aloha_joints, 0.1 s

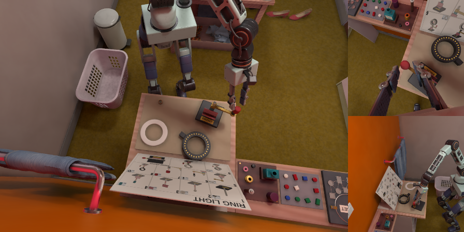R joints 4 26 34 102 -34 36 34, 582 210 987, 41 9 -91, 26 -97 2, 39. Torso joints 318. Base. Camera 831 -93 1648, -35 5 -94, 20 98 -2
[0.074, 0.451, 0.598, 1.786, -0.592, 0.621, 0.586, 0.28, 0.318, 0.000, 0.000, 0.000]

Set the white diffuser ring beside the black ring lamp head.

[0.126, 0.393, 0.602, 1.831, -0.548, 0.620, 0.570, 0.31, 0.318, 0.000, 0.000, 0.000]
